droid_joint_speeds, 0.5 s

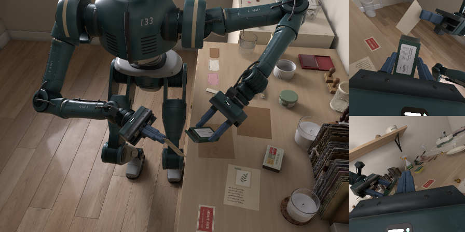R joints 43 17 -69 107 -24 -20 86, 461 154 181, 54 83 14, 82 -49 -30, 0. L joints 34 105 -50 130 -47 25 -53, 390 280 146, 52 -62 -58, -77 -64 0, 53. Torso joints 280. Camera 988 262 830, -69 -9 -72, -12 99 -1

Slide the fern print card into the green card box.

[0.47, 0.10, -0.14, 0.13, 0.89, -0.26, 0.30, 1.00, 0.02, -0.01, -0.01, 0.00, 0.02, 0.01, -0.02, 0.57, -0.001]
